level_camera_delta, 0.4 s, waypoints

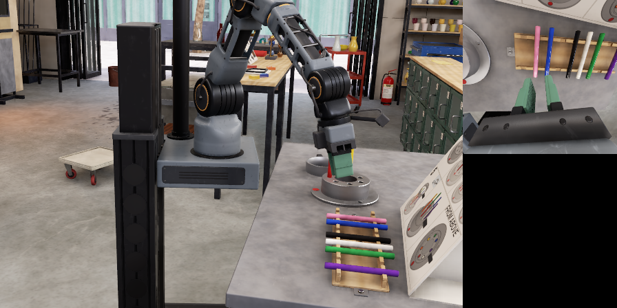R 252 342 1080, 22 97 -11, 6 -13 -99, 21. Base. Camera 1330, 1 28 96, 100 -3 0

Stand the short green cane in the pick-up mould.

R464546390508519447500 B500500500
